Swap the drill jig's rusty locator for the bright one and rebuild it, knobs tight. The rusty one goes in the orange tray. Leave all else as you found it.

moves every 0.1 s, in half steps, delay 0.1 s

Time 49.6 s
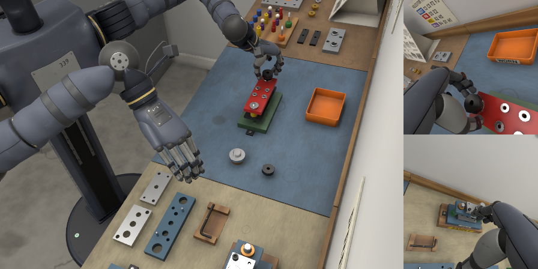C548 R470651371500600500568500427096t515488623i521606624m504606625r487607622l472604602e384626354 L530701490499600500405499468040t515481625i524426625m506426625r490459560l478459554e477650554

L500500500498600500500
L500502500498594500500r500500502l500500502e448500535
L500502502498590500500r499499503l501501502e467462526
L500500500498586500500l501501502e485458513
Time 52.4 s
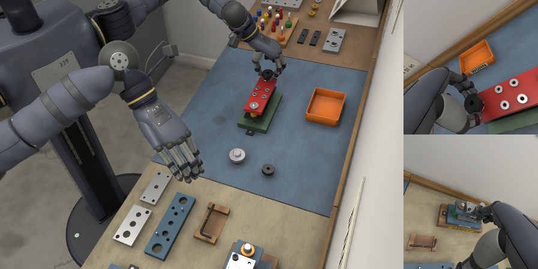C548 R470651371500600500568500427096t515488623i521606624m504606625r487607622l472604602e384626354 L530701490500600499400500509030t514475624i524431625m506430625r490459557l478458551e466650563

L500500500502394502500t504481495
L500498500502390502500t504480495
L500498500502388500500
L500500500502390502500
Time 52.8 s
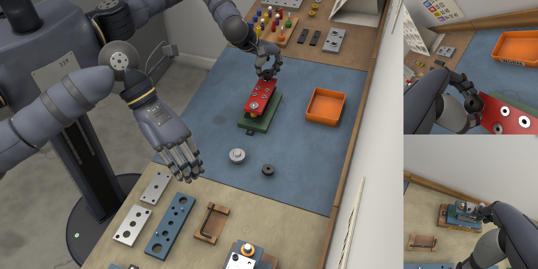C548 R470651371500600500568500427096t515488623i521606624m504606625r487607622l472604602e384626354 L531701490501600499425500433030t515476624i524431625m506430625r490458556l478458551e482646549

Re500502500 L500498500502394502500e556484423
L500500500502400502500e542476430
L500500500502400502500e533464438
L498498500502394504500e527458441
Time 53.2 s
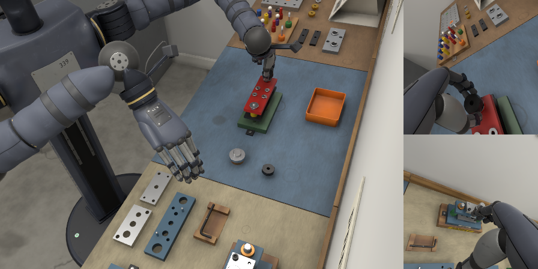C548 R470651371500600500568500427096t515488623i521606624m504606625r487607622l472604602e384626354 L531701490501600499484499401030t515475624i524431625m506430625r490457556l478458551e490643537

L500498502500412502500t501490498i499505499m500504499
L500498502500452502500t499500500i500501500m500500501e507484480
L498498502500482502500t500502500i500499500m500499500
L498498500500494500500t500502500i500497500m500497500
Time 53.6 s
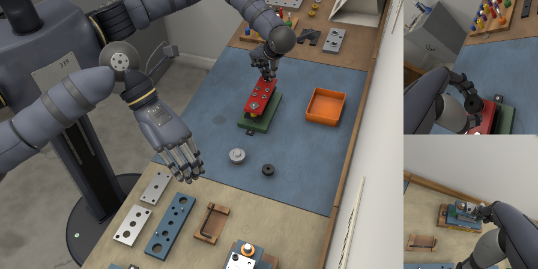C548 R471651371500600500568500427096t515488623i521606624m504606625r487607622l472604602e384626354 L531701490500600500536500407033t514478625i524430625m507429625r490457556l478458551e494637528

Lt501502500i500496500m500496500
Lm500498500
L500500500i500499500
L500500500500526500500t500502500r500500503l500501503
L500500502500570500500r500501504
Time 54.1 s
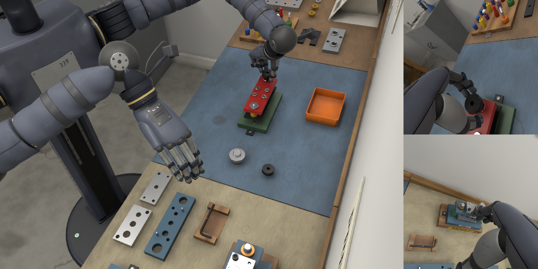C548 R471651371500600500568500427096t515488623i521606624m504606625r487607622l472604602e384626354 L531701490500600500534500406038t515480625i524426625m507426625r490457556l478458551e494637528

L498498502500598500500t500501500i500499500m500499500r500503504l501502506
L498498500500608500500r500502505l500501503
L498500500500608500500r500501505l500500503
L498500500500608500500l500500502
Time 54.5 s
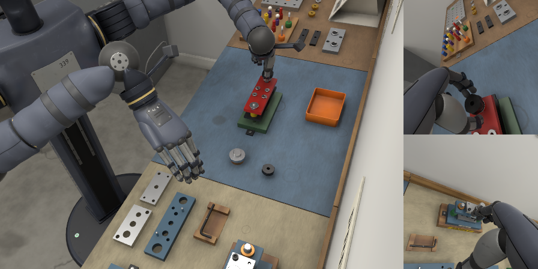C548 R470651371500600500568500427096t515488623i521606624m504606625r487607622l472604602e384626354 L530701490500600500462500408040t515481625i524426625m507426625r490460562l478460556e488642541

L500500500500608500500r500500502
L500500500500608500500r500500502l501501502
L500500502500608500500l501501502
L500500502500606500500e419554564
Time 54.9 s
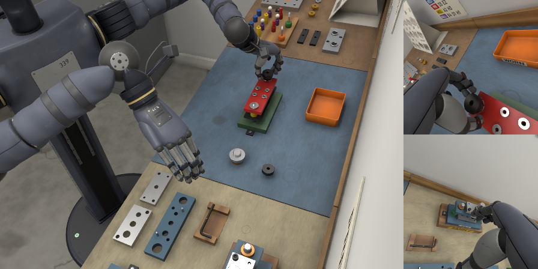C548 R470651371500600500568500427096t515488623i521606624m504606625r487607622l472604602e384626354 L530701490499600500406499466040t515481625i524426625m507426625r490460566l478461559e473653558

L500500500498602500500e429536549
L500502500498598500500e444500539
L500502502498594500500e463468528
L500500500498588500500e483460515
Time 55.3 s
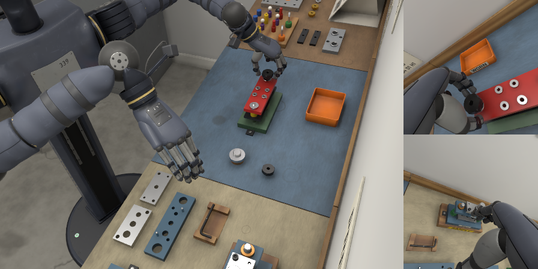C548 R470651371500600500568500427096t515488623i521606624m504606625r487607622l472604602e384626354 L530701490500600501406499533040t515481625i524426625m507426625r490460566l479461560e463656565

L502498500498584500500
L502498500498582502500
L502498500498582500500
L502502500500584500500
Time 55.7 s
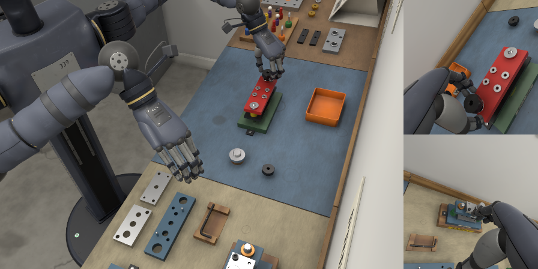C548 R470651371500600500568500427096t515488623i521606624m504606625r487607622l472604602e384627354 L530701490500600500445500583040t515481625i524426625m507426625r490460566l479461560e462651566

L500502500500592500500
L500500498500604500500t500497500i500502500m500502500
L500498498500610500500t500494500i500505500m500505500
L500498498500608500500
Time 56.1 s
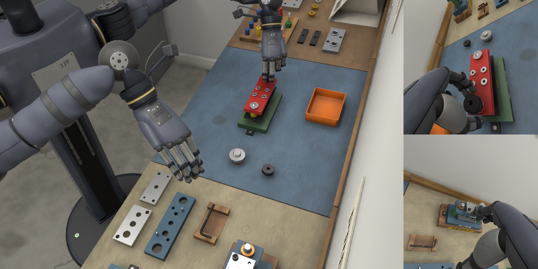C548 R470651371500600500568500427096t515488623i521606624m504606625r487607622l472604602e384627354 L530701490500600500512500599039t515480625i524426625m507426625r490460566l479461560e473649558

L500500498500576500500t500499500i500505500m500505500
L498500498500534500500t501488497i499504499m500504499r500500499l500500499
L498500502502476500500t502473492i498511497m499509496r500500497l500500497
L498500504502422500500t502470490i498511497m499509496l501500497
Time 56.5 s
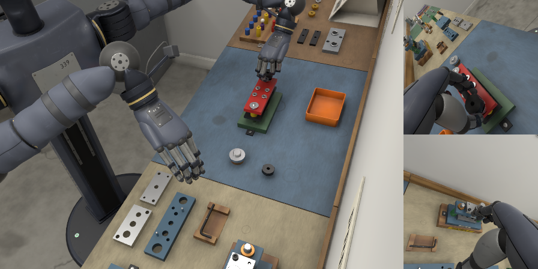C548 R471651371500600500568500427096t515488623i521606624m504606625r487607622l472604602e384627354 L531701489500600499563501578032t516478625i524431625m506431625r490460566l479461560e483647547

Re502500500 L496500502500396500500t502476493i499510498m500509497r500500497e430522569
L498500500500392500500i499511497m500510497r500500497l501499497
L498500498500398500500t504476493i498513497m500512497r500500497
L498500498500406498500r500500497e444510539
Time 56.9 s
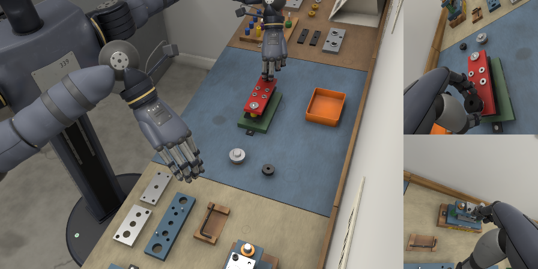C548 R470651371500600500568500427096t515488623i521606624m504606625r487607622l472604602e384627354 L531701490499600500500500600030t513475624i524430625m506430625r490460562l479461556e471650560

L498500500500412498500t505477494i498511498m500510497r500500497l500500498
L498500500500414498500t505479494i498510498m500509497l500500498
L498500500500418500500t504482495i499508498m500507497r500499497l500500498e486492509
L498500498500418500500t503484496i499508498m500507498l500499498e500506498
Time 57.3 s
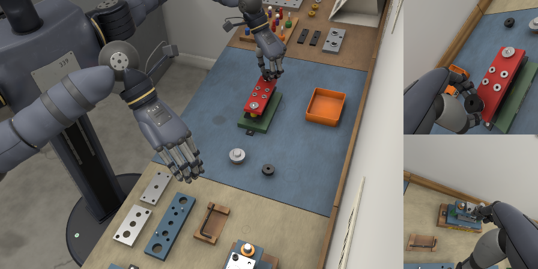C548 R470651371500600500568500427096t515488623i521606624m504606625r487607622l472604602e384627354 L530701490500600500431500572030t514475624i524430625m506430625r491460559l479460553e461650567

L498500498500416500500t503486497i499507498m500506498
L500500498500414500500t503485496i498508498m500507498r499499499
L500500498502406500500l500499499e550492468
L500500498502398500500t503483496i499509498m500508498r499498499
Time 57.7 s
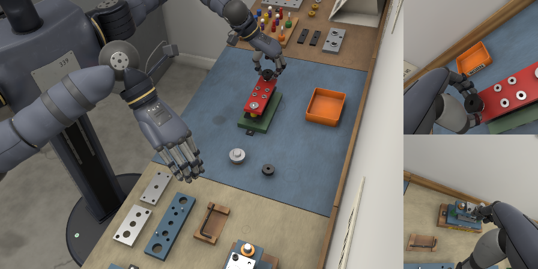C548 R470651371500600500568500427096t515488623i521606624m504606625r487607622l472604602e384626354 L530701490499600499403499525030t514475624i524430625m506430625r490459557l479459551e463650565

L500500498502394500500t503481495i499511497m500509497
L500500500502392500500
L500500500502390500500
L500500500502390500500t503480495i498510498
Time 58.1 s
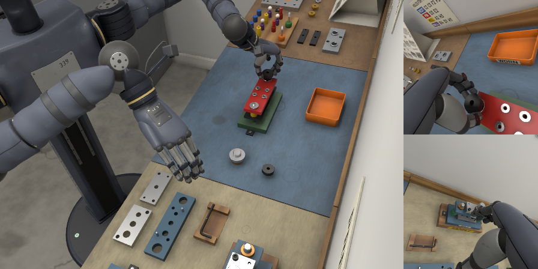C548 R470651371500600500568500427096t515488623i521606624m504606625r487607622l472604602e384627354 L530701490500600499420499440030t515475624i524430625m506431625r490457556l478458551e482646548

Re500500500 L500500500502394500500e556482423
L500500500502400502500e542474430
L500500500502400502500e533462436
L500500500502396500500t502483496i499509498m500507498e527460441
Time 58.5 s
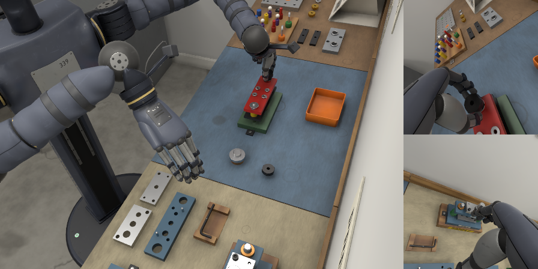C548 R470651371500600500568500427096t515488623i521606624m504606625r487607622l472604602e384627354 L530701490500600499486499401030t515475624i524430625m506431624r490457556l478458551e492641533

L500498502502418500500t501492498i499504499m500503499
L500498502500456500500t499500500i500499500m500499500e507490482
L498500502500512500500t500501500i500498500m500499500
L498500502500570500500t501502500i500497500m500497500
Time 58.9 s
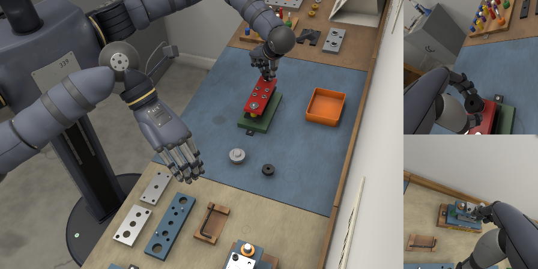C548 R471651371500600500568500427096t515488623i521606624m504606625r487607622l472604602e384627354 L531700490500600500534500406032t514477624i524430625m506430625r490457556l478458551e494637528

L498500502500600500500t500503500i500496500m500496500
L498498500500608500500i500498500m500497500
L500498500498610500500m500499500
L500500500498610500500t500501500r500500503l500501503
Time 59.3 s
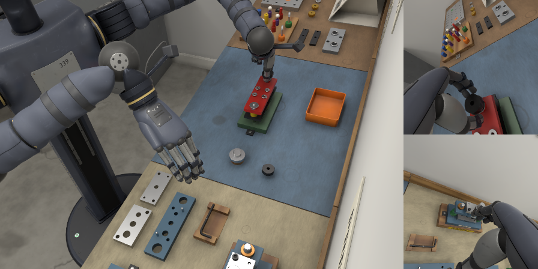C548 R470651371500600500568500427096t515488623i521606624m504606625r487607622l472604602e384627354 L530701490500600500470500405039t515480625i524426625m506426625r490457556l478458551e490640537

L500500500500610500500r500501504
L498500500500608498500r500502507l501502506
L498500500500608498500m500499500l500501503e420556570
L500500500500606500500r500499504
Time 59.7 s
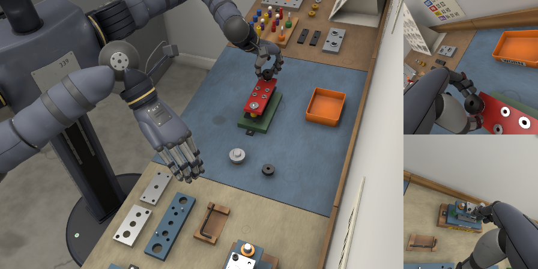C548 R471651371500600500568500427096t515488623i521606624m504606625r487607622l472604602e384627354 L530701490500600500409499458039t515481625i524426625m506426625r490459560l478460554e477650554

L500500500500602500500r500500502l500500502
L500500502498598500500r500500502e444498539
L500500500498594500500e465470526
L500500500498588500500l500500502e485462513
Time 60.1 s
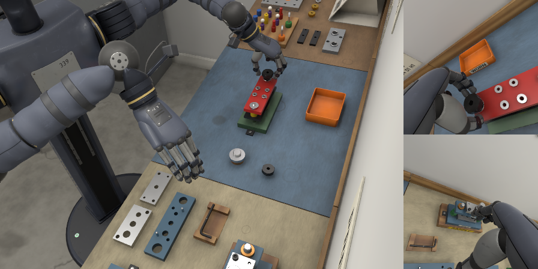C548 R470651371500600500568500427096t515488623i521606624m504606625r487607622l472604602e384626354 L530701490500600501410499543040t515481625i524426625m506425625r490459565l478460558e461654566

L502498500498582500500r500501501
L502498500498582500500l501500501
L502498500498584500500
L502502500500588500500
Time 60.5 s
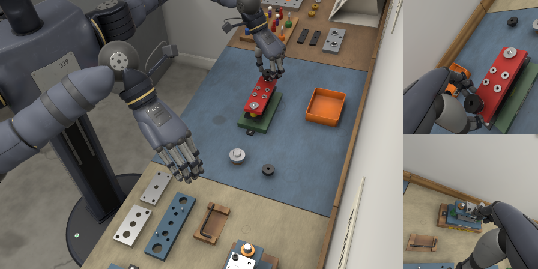C548 R470651371500600500568500427096t515488623i521606624m504606625r487607622l472604602e384627354 L530700490500600500446500584040t515481625i524426625m506425625r490460566l478460559e462651566

L500502500500598500500
L500500498500606500500t500495499i499504500m500503500l500501501
L500498498500608500500t500494499i499505500m500504500
L500498498500602500500t500495500
